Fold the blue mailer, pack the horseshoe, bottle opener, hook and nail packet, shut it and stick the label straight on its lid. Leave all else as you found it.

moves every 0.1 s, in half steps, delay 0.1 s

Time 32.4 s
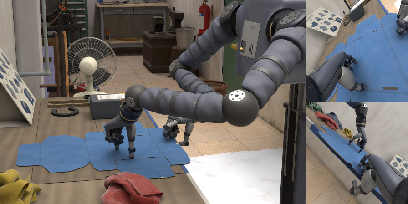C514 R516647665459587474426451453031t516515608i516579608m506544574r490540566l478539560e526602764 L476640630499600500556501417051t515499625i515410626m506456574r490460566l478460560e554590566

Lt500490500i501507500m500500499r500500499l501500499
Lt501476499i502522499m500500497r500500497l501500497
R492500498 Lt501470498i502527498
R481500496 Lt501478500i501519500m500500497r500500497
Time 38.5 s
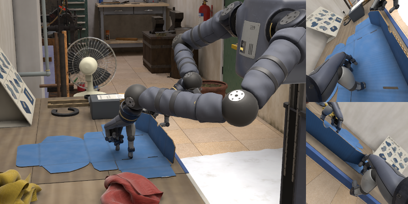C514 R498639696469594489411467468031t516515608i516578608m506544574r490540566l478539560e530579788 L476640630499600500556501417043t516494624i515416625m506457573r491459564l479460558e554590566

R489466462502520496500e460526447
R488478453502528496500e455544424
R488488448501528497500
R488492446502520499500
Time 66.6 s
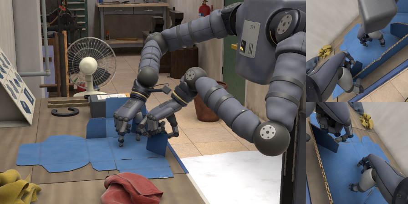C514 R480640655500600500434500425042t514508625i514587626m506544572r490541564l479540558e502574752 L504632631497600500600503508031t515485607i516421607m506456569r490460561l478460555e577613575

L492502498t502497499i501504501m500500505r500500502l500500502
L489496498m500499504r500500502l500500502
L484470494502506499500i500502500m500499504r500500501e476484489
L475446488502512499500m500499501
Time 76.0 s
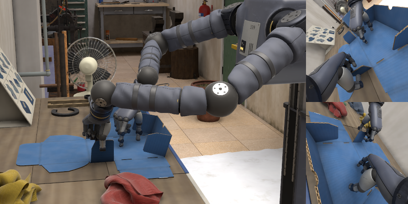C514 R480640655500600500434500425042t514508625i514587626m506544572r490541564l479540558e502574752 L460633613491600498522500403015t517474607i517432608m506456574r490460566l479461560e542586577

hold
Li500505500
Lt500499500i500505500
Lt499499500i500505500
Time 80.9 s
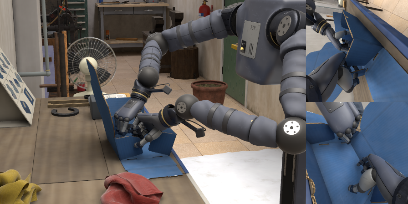C514 R481640655500600499434499425047t514504625i515588626m506544572r490541564l479540558e502574752 L484634619432570478533503406000t511464607i520451607m507454561r490457556l478458551e588607563

R502506511
R505468511e494474509 L499518503500496493500
R503432505t500498500i500500499m500500502r500500502l500500502e489456509 L500516500501498494500t512471474i506521480
R506414501i500501499
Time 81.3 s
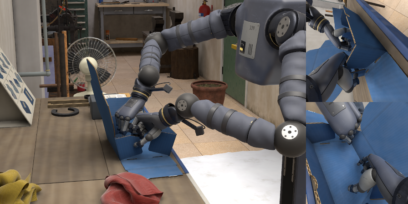C514 R481638656501600501434501425049t515503625i515591626m506544572r490541564l479540558e501573753 L484634620434570474539503408000t511464607i520452607m507454561r490457556l478458551e588610566

R512418500502496499500
R517428501502490499500i500501500r500499501l500499501
R523452502500484500500
R530476502499478498500
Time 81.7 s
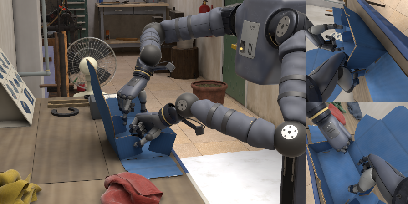C514 R484620656501600502436502423051t515502625i515592625m506544574r490541566l478539560e500563755 L484634620434570474540503408000t511464607i520451607m507454561r490457556l478458551e589610566

R538492499499472498500
R542502499500468500500
R546508496500466500500e501492504 Lt512470474i505520481
R547508498500464500500
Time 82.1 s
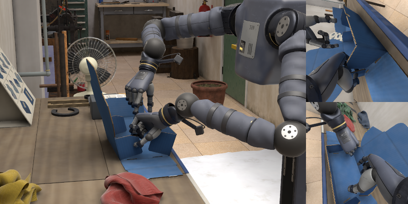C514 R492617657500600501453501412051t515502625i515592625m506544574r490540566l478539560e500561758 L484634620434570474540503408000t511464607i520451607m507454561r490457556l478458551e588610566

R547506498499464498500
R547508498499464498500
R547508498499464498500
R547508498500464500500
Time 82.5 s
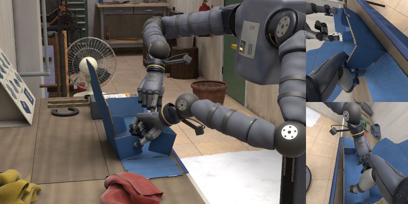C514 R502618656500600501477501403051t515502625i515592625m506544574r490540566l478539560e500560759 L484634620434570474540503408000t511464607i520452607m507454561r490457556l478458551e588610566

R544512498500468500500
R539516498499470498500 Lt512470473
R528530499499478498500
R513544498500486500500
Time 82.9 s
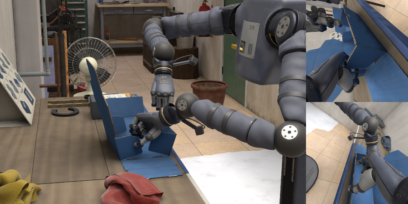C514 R512620656500600500502500400051t515502625i515592625m506544574r490540566l478539560e500560758 L484634620434570474540503408000t511464607i520451607m507454561r490457556l478458551e588610566

R498546497500492500500e499514491
R484536494
R474518493
R471504493 L502518499
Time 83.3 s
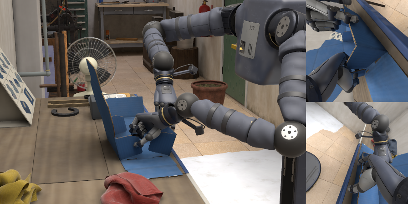C514 R513628655500600500509500400051t515502625i515592625m506544574r490540566l478539560e500563756 L484634620434570474540503408000t511464607i520451607m507454561r490457556l478458551e588610566

R473498491 L503522498498502501500
R480498494 L506524498495504508500t513470472i505520482
R488498496 L506526498495504510500
L505526497497506509500
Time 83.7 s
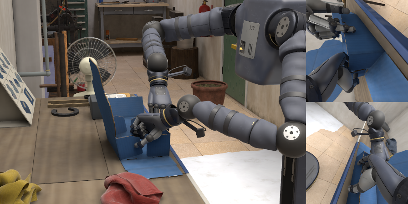C514 R509629654500600500509500400051t515502625i515592625m506544574r490540566l478539560e499563755 L484635620432568473539503408000t511464607i520451607m507454561r490457556l478458551e591611566

L504524495497510509500
L505522492495512508500
L502520492498512504500
Ri499500500 L500516493499510503500
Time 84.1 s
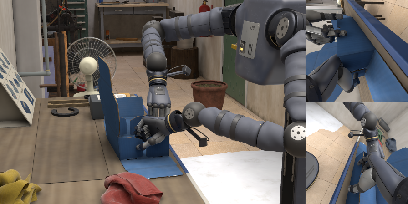C514 R508628654500600500509500400051t515502625i515592625m506544574r490540566l478539560e499563755 L486636620423559476532503405000t512464607i520451607m507454561r490457556l478458551e595610564

hold
L498516494
R497502499
Ri499501500 L498516497i505520483
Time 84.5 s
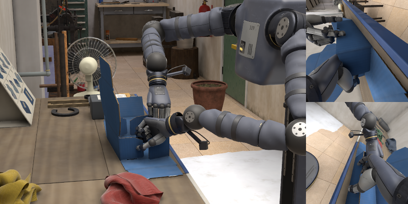C514 R508628654500600500509500400051t515502625i515591625m506544574r490540566l478539560e499563755 L486636619421557479528504404000t512464607i520451607m507454561r490457556l478458551e595607561

hold
hold
R497500499
hold
R499500498
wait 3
R509482503 Lt513470471i505519484
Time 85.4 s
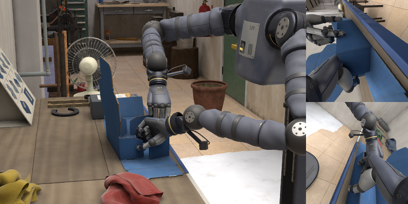C514 R508628654500600500509500400051t515502625i514592626m506544574r490540566l478539560e499563755 L486636619421557479528504404000t512464607i520451607m507454561r490457556l478458551e595607561

R518462512497502499500i501500500
R507448533493506500500i501500500
R491444556486510500500
R475442571481514500500
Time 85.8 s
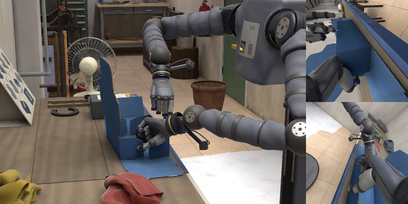C514 R510621657499600497507498400051t515502625i515592625m506544574r490540566l478539560e501560760 L486636619421557479528504404000t513464607i520451607m507454561r490457556l478458551e594607561

R465444578479514501500
R459454580478514503500e577474603
R454466580478514500500
R448480582478514500500
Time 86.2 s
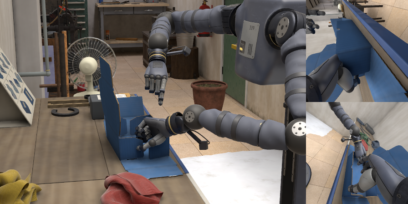C514 R504609673496598482497482402051t515502625i515592625m506544574r490540566l478539560e515555783 L486636619421557479528504404000t514464607i520451607m507454561r490457556l478458551e594607561

R444494582481514500500
R439502583482512502500
R439508583482512502500
R439510583482512502500
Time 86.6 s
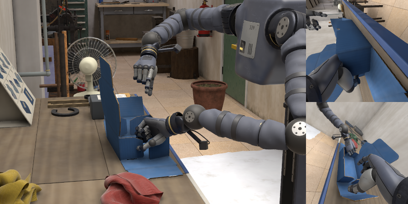C514 R493606690493595468488467406051t515502625i515592625m506544574r490540566l478539560e533553797 L486636620421557479528503404000t514464607i520451607m507454561r490457556l478458551e594607561

R438510584481512500500
R438510584481512500500
R440510580482512502500
R450508566485510503500
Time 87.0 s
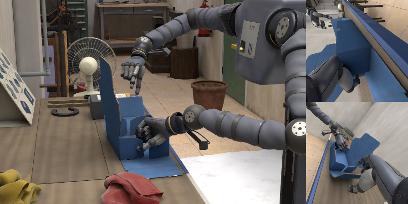C514 R481608709488589456479455413051t515502625i515592625m506544574r490540566l478539560e543553803 L486636620421557479528504404000t514464607i520451607m507454561r490457556l478458551e594607561

R462506549489508502500
R479504526494504502500
Lt511469470i505519485
hold
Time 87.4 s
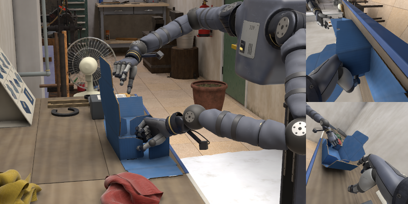C514 R473609720484585450475447419051t515502625i515592625m506544574r490540566l478539560e545553804 L486636620421557479528503404000t514464607i520451607m507454561r490457556l478458551e594607561

hold
hold
hold
R499502496
hold
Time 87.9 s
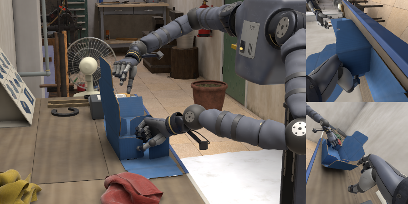C514 R473609720484585450475447419051t515502625i515592625m506544574r490540566l478539560e545553804 L486636619421557479528503404000t514464607i520451607m507454561r490457556l478458551e594607561

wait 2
Rm500500501
Rt500496500i501504500m500501511r500500504l501500501
Rt500491500i503509500m499510532r499502525l502497513
Rt501488498i505511499m498539546r497527550l499510537
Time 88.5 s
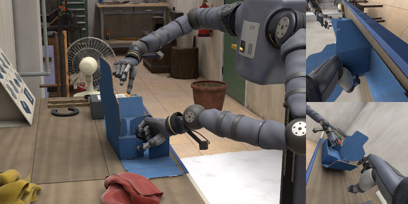C514 R473609719484585450475447419052t515501625i515593626m506543577r490540567l479539560e545553804 L486636619421557479528503404000t514464607i520451607m507454561r490457556l478458551e594607561

Rt501490498i505509499m498559538r496557550l493541546
Rm499545519r498559530l491562530
Rm500526502r500537507l494552508 Li505519486
Rm500511500r501518498l498527494
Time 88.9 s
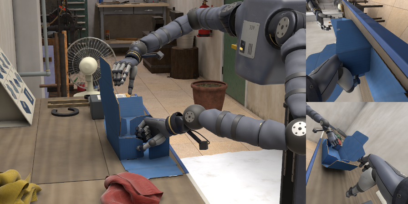C514 R473609719484585450475447419092t515489623i520605624m504588625r487577622l475560606e545553804 L486636619421557479528503404000t514464607i520451607m507454561r490457556l478458551e594607561

Rm500508500r500509498l501512494
Rm500504500
Rl500506497
R496506501t500513502i500492501m500492500r500492500l500490505
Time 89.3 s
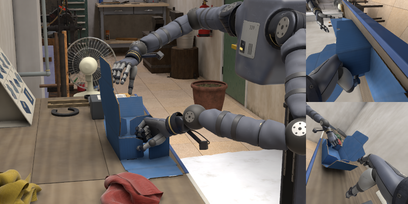C514 R473609719484585450475447419096t515488623i521604625m504606626r487606622l472602604e545553804 L486636619421557479528504404000t514464607i520451607m507454561r490457556l478458551e594607561

R494516502t500517502i500488501m500488500r500488500l500491505
R494526502m500488500r500488500l500491504
R493532500t500509500m500488500r500489500l500496502 L496516498499500498500
R492534498t500502500i500495499m500495500r500495500l500496502
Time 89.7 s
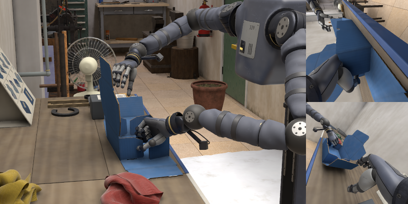C514 R473611720484585449475447419076t515503625i521592627m504595625r487595622l472594608e544554803 L486636619421557479528504404000t514464607i520451607m507454561r490457556l478458551e594607561

R493534497t500502499i500498499m500495500r500495500 L498518497501500497500
R493534497i500498500
R493534497t500503500
R493534497t500520499i500489500m500493499
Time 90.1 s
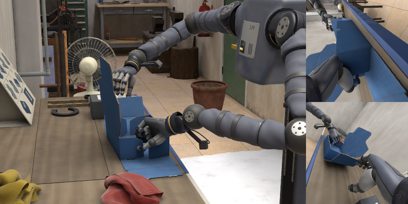C514 R472618720484585449475447419067t516506624i521589625m504588625r487588622l473588609e543559802 L486636620421558479527503404000t514464607i520451607m507454561r490457556l478458551e594607561

R493534497t499500500i500498500m500499500
R493530490
R495524482500498500500e493528490
R498512468498494501500t500495500e492532488
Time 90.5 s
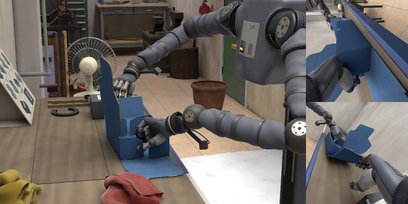C514 R471625719484585449476447419059t515511624i521585626m504586625r487588622l473588610e541563800 L486636620421558479528503404000t514464607i520451607m507454561r490457556l478458551e594607561

R500498450494490502500e490536485
R502482437492484505500e487542480
R502474437488478508500e484546475
R501472440487472509500e478552467
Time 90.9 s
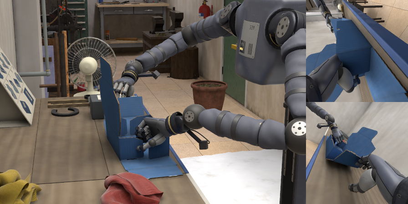C514 R471625709486582445483443419065t515507624i521587626m504587625r487588622l473588610e539571797 L486636620421558479527503404000t514464607i520451607m507454561r490457556l478458551e594607561

R501476440486470507500e474558457
R502484437486468507500e473564448
R502490434486470507500e471564440
R503498436487472506500i500501499
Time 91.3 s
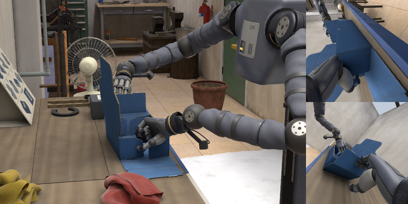C514 R472619696494576435504435424065t515507624i521586626m504587625r487588622l473588610e534583788 L486636620421558479527503404000t514464607i520451607m507454561r490457556l478458551e594607561

R503508438492478505500
R503516443493482504500
R503520446494484502500
R502522448497484502500
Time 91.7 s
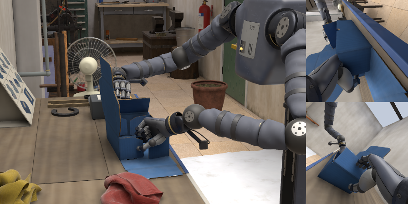C514 R474620683503570429520430432065t515506624i521587625m504587625r487588622l473588610e527592776 L486636620421558479528503404000t514464607i520451607m507454561r490457556l478458551e594607561

R503520453502488506500
R502514463511494510500
R504512476524500511500i501500501
R502508484530506514500e485466517
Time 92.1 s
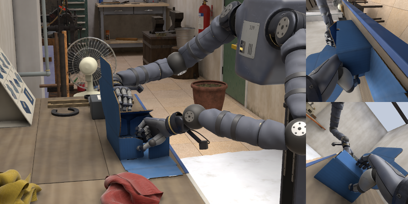C514 R475623673507571430529432433066t515506624i521588625m504587625r487588622l473588610e523595768 L486636620421558479528503404000t514464607i520451607m507454561r490457556l478458551e594607561

R503510486534508516500i501499501e484460520
R502508489529506515500i500499500e485466514 Li505518487
R502508489522504512500i500499500
R500506493516504506500
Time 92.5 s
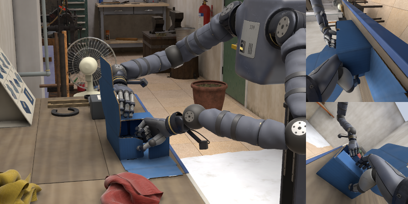C514 R476625671496585448532452418066t515506624i522587626m504587625r487588622l473588610e520588771 L486636620421558479528503404000t514464607i520451607m507454561r490457556l478458551e594607561

Ri500499500
R497502499503500501500
Ri499499500
hold
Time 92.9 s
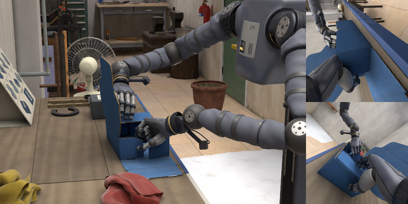C514 R476626671493589454532459415065t515506624i521587625m504587625r487588622l473588610e518586772 L486636620421558479528503404000t514464607i520451607m507454561r490457556l478458551e594607561

R496504498
R498506497502500503500t500508500i500499500m500492500r500492500l500494500
R498506494507502507500t500512500i501500500m500488500r500488500l500491500
R501510494512504511500t500511500m500488500r500488500l500491499
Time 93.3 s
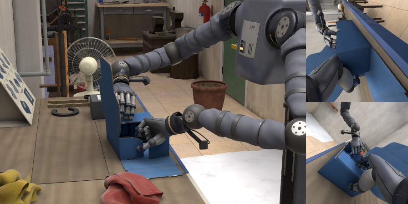C514 R476626671492589455532459415063t515508624i521587625m504585625r487586622l473587610e518586772 L486636620421558479527503404000t514464607i520451607m507454561r490457556l478458551e594607561

R502516496515506516500t501507500i500496500m500500499r500499500l500499499
R502522496519506518500m500504499
R502524496519506518500
R502522499515506519500t501507499i500495500m500498500r500498500l500498500
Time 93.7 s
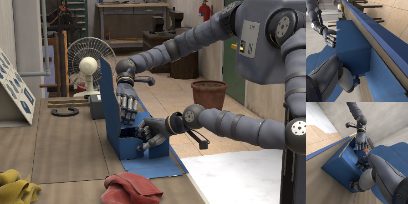C514 R476629671478592467533475409054t514514625i521584625m504581625r487579622l473581609e518583773 L486636620421558479527503404000t514464607i520451607m507454561r490457556l478458551e594607561

R501520502509506518500
R499520503505504516500i500496500m500496500r500496500l500497500
R501520504503502515500t501506500i500495500m500496500r500496500l500497500
R501520504503502515500t501507500i500495500m500496500l500497500
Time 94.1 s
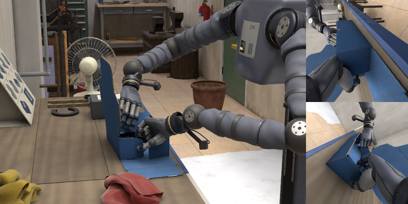C514 R476633672466590474532485406046t515518624i521580625m504578625r487576622l473578609e518582775 L486636620421558479527503404000t514464607i520451607m507454561r490457556l478458551e594607561

R501520504503502515500t501507500i500495500m500496500r500497500l500497500
R498518504499500513500t501508499i500494500m500496500r500497500l500496500
R497516507493498512500t501509498i500494499m500496499r500496500l500496500e510500512
R495516508488496510500t501510498i500493499m500495500r500496500l500496500
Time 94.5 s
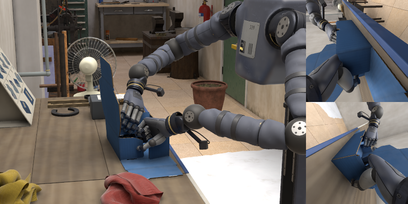C514 R476636673456586474532488406035t515523624i521575625m504573625r487572622l473574609e520582777 L486636620421558479527503404000t514464607i520451607m507454561r490457556l478458551e594607561

R493516507488494510500t501510498i500493499m500495500r500496500l500497500
R493516507491496508500t501510498i500493499m500496500
R493520504495498503500t501510498i500492499m500496499r500498500l500498500
R492524503498498501500t502510498i500490499m500495499r500498500l500497500
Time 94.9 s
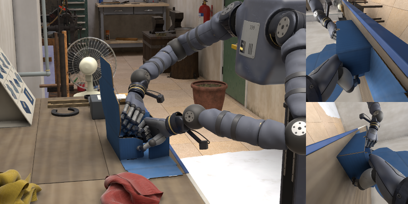C514 R476637674451580466536484408026t514529622i521572625m504569625r487568622l472570609e523583780 L486636620421558479528503404000t514464607i520451607m507454561r490457556l478458551e594607561

R494530502t502511498r500498500 L496518498
R492534503t503513497i500491498r500498500l500498500
R492538503t503515496i500491498m500496499r500498500l500498500
R492540503t503516496i500491498
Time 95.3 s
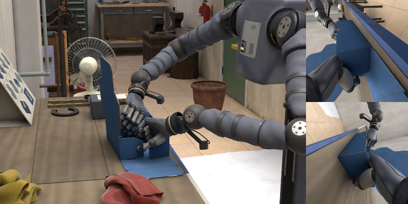C514 R476638674451581466536483408022t513530623i521567625m504566624r487565622l472567609e523584780 L486636619421558479527503404000t514464607i520451607m507453561r490457556l478458551e594607561

Rt503517495m500496499
Rt504517495i500492498
R494538502497496502500t503511497i500496499m500499500
Rt503506499i500499500m500501500
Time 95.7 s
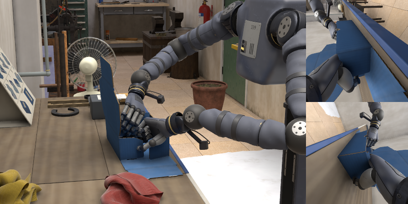C514 R476638674451581468535484408018t513531622i521565624m504564624r487564622l472566609e523583779 L486636619421558480527503404000t514464607i520451607m507453561r490457556l478458551e594607561

Rt503503500i500501500 Lt510470469
R494534502t504515496i500494498m501498499
R493528504t505524492i500489497m501495499
R493518504t505526490i499487496m500493498r500499500l500499500
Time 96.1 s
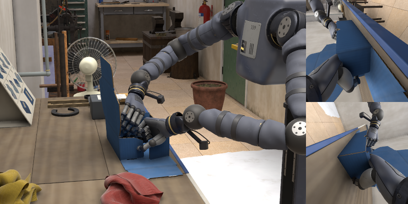C514 R476638674452581468534484408020t513530623i521566624m504564624r487564622l472566609e523583779 L486636619421558480527503404000t514464607i520451607m507454561r490457556l478458551e594607561

R493506504t505527490i499487497r500498500l500498500
R493500504t505528489i499487496m500493498r500497500l500497500
Rt505529488i500486496m501493498r500497500l500497500
R498500501t505530487i500485495m501492498r500497500l500497500
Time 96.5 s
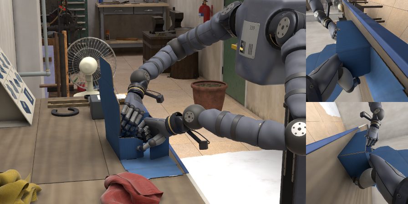C514 R475638675451581469535485407015t514532623i520563624m504562624r487562622l472564609e523583780 L486636620421558480527503404000t514464607i520451607m507454561r490457556l478458551e594607561

Rt505532486i500484495m500491498r500497500
Rt505534485i499484494m500491497l500498500
R499502503t505535484
Rt506535483i499484494r501494498
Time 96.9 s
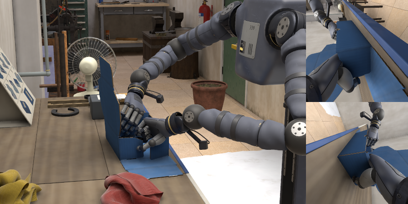C514 R475638675451581469535485407013t514533623i521561624m504560625r487560622l472561609e523583780 L486636620421558480527503404000t514464607i520451607m507454561r490457556l478458551e594607561

Rt506536482m500491496
Rt506537481i499483493
R499502503
Rt506538480i498483493
